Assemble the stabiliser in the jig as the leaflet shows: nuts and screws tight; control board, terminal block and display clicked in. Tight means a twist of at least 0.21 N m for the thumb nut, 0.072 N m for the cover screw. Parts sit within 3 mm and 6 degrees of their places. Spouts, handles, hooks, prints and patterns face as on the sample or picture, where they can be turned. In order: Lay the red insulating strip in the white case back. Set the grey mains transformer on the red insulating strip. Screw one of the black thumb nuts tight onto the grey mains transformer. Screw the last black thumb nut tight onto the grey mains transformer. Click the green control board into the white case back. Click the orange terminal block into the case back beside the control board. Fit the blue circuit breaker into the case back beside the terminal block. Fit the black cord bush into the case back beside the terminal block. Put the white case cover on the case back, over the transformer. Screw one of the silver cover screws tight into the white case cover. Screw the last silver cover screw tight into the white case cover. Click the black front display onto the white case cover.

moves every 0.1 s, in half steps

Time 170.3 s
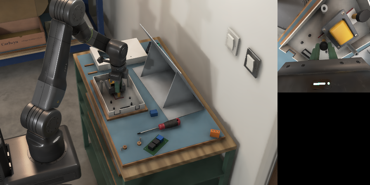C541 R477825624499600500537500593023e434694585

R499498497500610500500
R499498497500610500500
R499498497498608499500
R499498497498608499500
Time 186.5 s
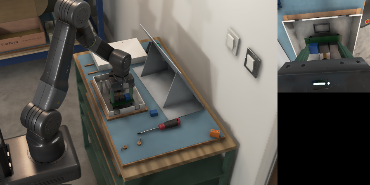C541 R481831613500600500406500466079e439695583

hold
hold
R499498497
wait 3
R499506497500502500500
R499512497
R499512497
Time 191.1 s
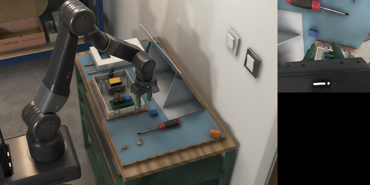C541 R506816591501600507420505440048e446690564

R584492439503472495500
R587494441503474495500
R588496447502474497500
R590498450501474498500
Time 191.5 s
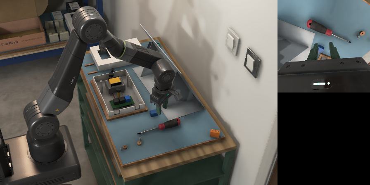C541 R525814578502599510435509425032e458695559

R594500455499476497500
R595502461499476497500
R597504465498476496500
R598508471495476497500
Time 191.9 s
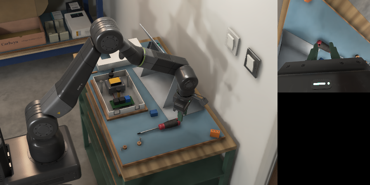C541 R550815568501599510453510412032e472704556

R599512476494478498500
R600516482491478499500
R599518483491478499500
R591520488491480499500
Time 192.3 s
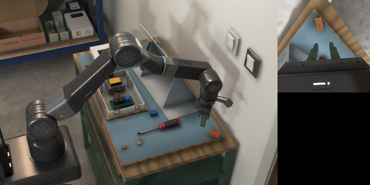C541 R572819563500600505469504405032e488720557

R577520490491484499500
R545520495494490498500
R516518499
R500510500
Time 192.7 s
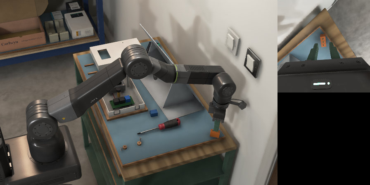C541 R584824562500600500477500403032e496733558

R499504502
hold
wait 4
R497498501
hold
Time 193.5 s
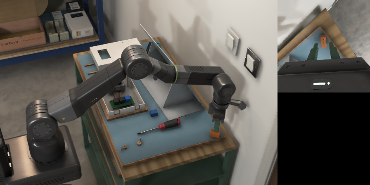C541 R584824562500600500477500403032e496733558

hold
R497514501
R497528501500498500500
R497536501
R497536501
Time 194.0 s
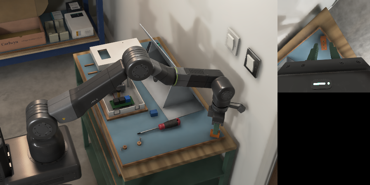C541 R584829562500600500478500403032e498735559

R497526501
R497514501
R497506501
hold
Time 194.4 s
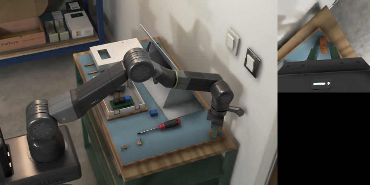C541 R583834562500600500478500403032e499737559

R500498500500500500468
hold
hold
hold
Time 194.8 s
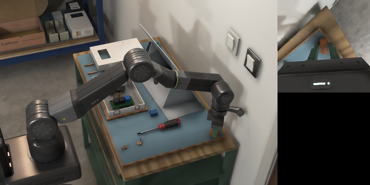C541 R584834562500600500478500403030e499737559

hold
hold
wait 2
R497476501
R491456499
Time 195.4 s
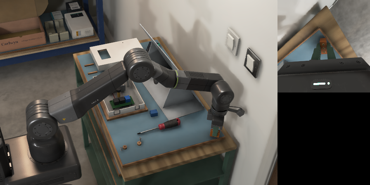C541 R584832562500600500478500403016e498736559

R466446496505496496500
R437448493512490494500
R412456493514486490500
R401470495515484489500
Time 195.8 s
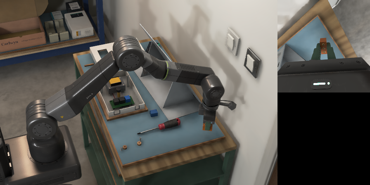C541 R571822561505600507484508402016e487718555

R395478501514484490500
R395480508510484492500
R395482518506482495500
R397486526505482496500
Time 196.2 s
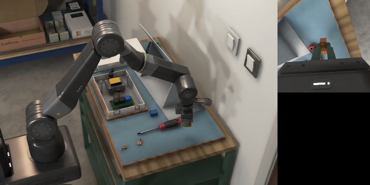C541 R548818563510598517498517401016e470701552

R400490536501484498500
R401492546497484501500
R404494551494484501500
R406496555492486502500
